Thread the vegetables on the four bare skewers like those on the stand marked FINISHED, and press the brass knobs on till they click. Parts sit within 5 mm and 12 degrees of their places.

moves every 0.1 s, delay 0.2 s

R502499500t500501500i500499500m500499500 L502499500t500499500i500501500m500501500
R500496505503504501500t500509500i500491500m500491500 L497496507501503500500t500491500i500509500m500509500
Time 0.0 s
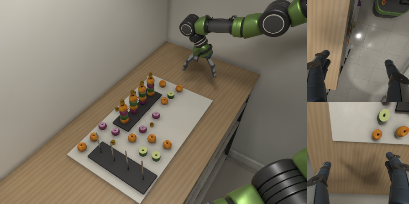C545 R552690498500600500409500542126t500425646i512574647m488574647e606604463 L497690279500600500591500458126t500575645i512426647m488426647e563616309

R497492513507509503500t500512500i500488500m500488500 L490491518502509501500t500488500i500512500m500512500
R495485524512518505500t500511500i500489500m500489500 L480484535503516501500t500489500i500511500m500511500
R495479533516526506500t500510499i500490499m500490499 L473479550504523502500t500489500i500511500m500511500
R497475538518532507500t500511500i500489500m500489500 L470475561505527501500t500489500i500511500m500511500
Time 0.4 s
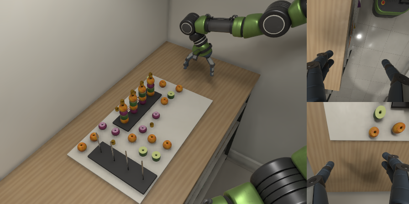C545 R551688500499600505412496548112t500435646i512564647m488564647e606605463 L495688282500600502588501452112t500566646i512436647m488436647e563616310

R499474538519535507500t500511500i500489500m500489500 L471474566505529501500t500489500i500511500m500511500
R502473537517537508500t500512500i500488500m500488500 L474473568505530501500t500489500i500511500m500511500
R504473534516538508500t500511500i500489500m500489500 L478473569505530501500t500489500i500511500m500511500
R508473530514538508500t500511500i500489500m500489500 L482473570505530500500t500489500i500511500m500511500
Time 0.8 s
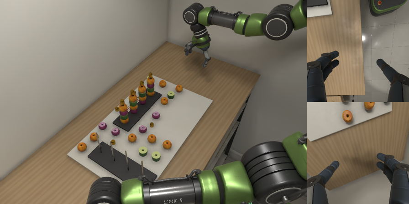C545 R549680514496596527437477574087t500447646i512551647m488551647e610608463 L484680303500600507569505428087t500553646i512448647m488448647e559614318

R510473527513538509500t500511500i500488500m500488500 L485473572504530500500t500489500i500511500m500511500
R512473523511538509500t500512500i500489500m500489500 L489474573504530499500t500489500i500512500m500512500
R514473520509539509500t500503500i500498500m500498500 L492474573503531499500t500498500i500502500m500502500
R515473516507540510500t500507499i500495499m500495499 L495473573503531499500t500494499i500505499m500505499
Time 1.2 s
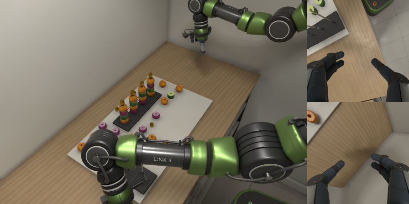C545 R551671524503590543478459588060t500461646i512538647m488538647e614611464 L477672327503599512539509408062t500540646i512461647m488461647e555611329

R517473511506540510500t500502500i500498500m500498500 L499474573502531499500t500499500i500501500m500501500
R518473507504540511500t500505499i500495499m500495499 L503474573502531499500t500495499i500504499m500504499
R518472504502539511500t500501500i500500501m500500501 L507474573501531499500t500497500i500503500m500503500
R517473500500539512500i500499500m500499500 L511473573501531499500
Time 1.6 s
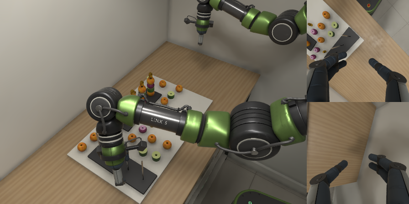C545 R556662530514588546525452584049t500467645i512533646m488533646e619614464 L474663353509599512503512401052t500535646i512466647m488466647e553608340

R516472497498539513500 L514473573500531499500t500494499i500505500m500505500
R515473493497539514500 L517474572500531498500t500498500i500501500m500501500
R514473490495538514500 L520474571499531498500t500501500
R512472486493538515500 L523474569499531499500
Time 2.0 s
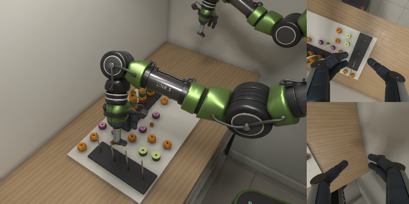C545 R561653530521590537567459562047t500468645i512532647m488532647e623617464 L477654378515599508466512407043t500530645i512470646m488470646e554604353

R510472483491537515500 L526473568499531499500
R508472481489536517500 L530474567498532499500
R506473478488535517500 L532473566497532500500
R504475478488531516500 L536474565497532500500
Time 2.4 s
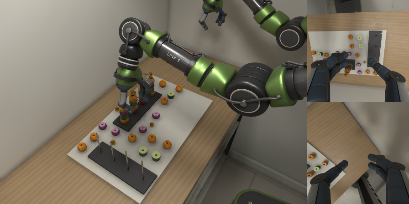C545 R565643526517596520593478528047t500468645i512532647m488532647e628619463 L485645403518598500435512425045t500532645i512469646m488469646e557600366

R503480481489525514500 L538474564497531501500
R502486486492516510500 L540474562496531501500
L543474560496531501500
L545474558495531501500
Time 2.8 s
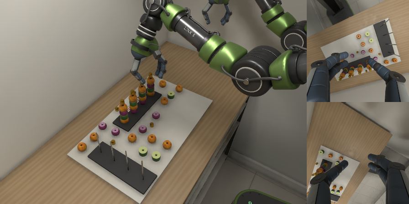C545 R566636519503600503600497495047t500468645i512532647m488532647e633622461 L496636426516598489411509455045t500532645i512469646m488469646e563596378

L548474556495531502500
L550474554495531503500
L552474552495531503500
L554474550494531504500
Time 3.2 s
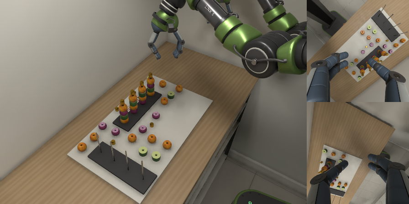C545 R566635518500600500600500491047t500468645i512532647m488532647e634623461 L511628447508597478401505490045t500532645i512469646m488469646e572592390

L556474548494530504500
L552477542495527504500
L544480533496522503500
L529487520498515503500
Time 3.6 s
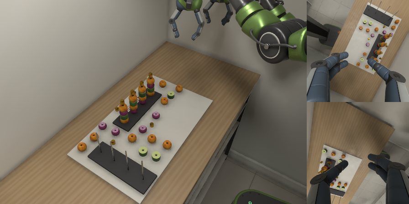C545 R566635518500600500600500492047t500468645i512532647m488532647e634623461 L529619465494595470404502526045t500532645i512469646m488469646e583588399

L515493508
hold
hold
hold
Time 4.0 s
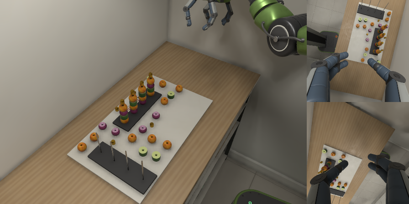C545 R566635518500600500600500492047t500468645i512532647m488532647e634623461 L538615472485594469409500542045t500532645i512469646m488469646e591586403

hold
hold
L502499498
R502498497 L502498497
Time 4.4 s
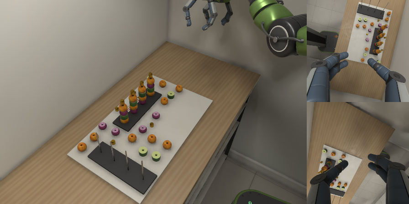C545 R566635518500600500600500492047t500468645i512532647m488532647e634623461 L538615472485594469409500542045t500532645i512469646m488469646e591586403

hold
hold
L501499497
hold
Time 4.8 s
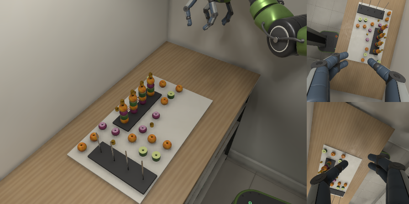C545 R567635518500600500600500492047t500468645i512532647m488532647e634623461 L538615472485594469409500542045t500532645i512469646m488469646e591587403

hold
hold
B503506500
B510517500
B518530500
